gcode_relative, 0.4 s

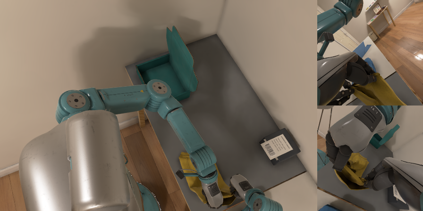R 476 -151 154, -1 -6 -100, 14 99 -6, 0, tips 14 38 125, 21 49 125, 6 50 126. L 374 -148 156, 1 -7 -100, -9 99 -7, 0, tips 15 -38 125, 20 -52 126, 4 -48 125. Base. Camera 149 -199 1254, 17 40 -90, 92 -40 0

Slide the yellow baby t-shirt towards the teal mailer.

T1 G91 G1 X-0.9 Y24.6 Z-0.9 A-2.2 B0.1 C-0.8 S0.0
T2 G91 G1 X-0.7 Y25.2 Z-0.9 A-1.9 B-0.2 C-0.8 S0.5
